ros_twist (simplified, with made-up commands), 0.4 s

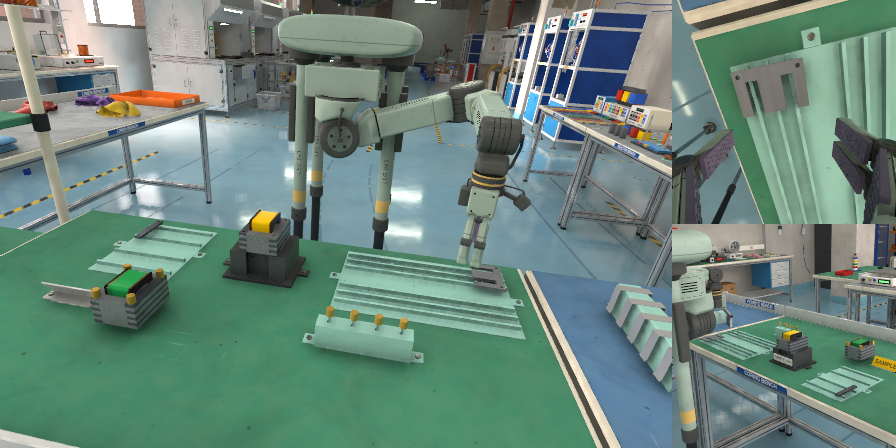R 529 356 76, 0 0 -100, 98 -22 0, 104. Base. Camera 1325 186 466, -90 -14 -42, -18 98 6

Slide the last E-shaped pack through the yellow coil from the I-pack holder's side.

twist: {linear: {x: -0.017, y: 0.099, z: -0.067}, angular: {x: 0.00, y: 0.01, z: 0.37}}
gripper: {position: 0.104}
cmd_vel: {linear: {x: 0.000, y: 0.000}, angular: {z: 0.000}}
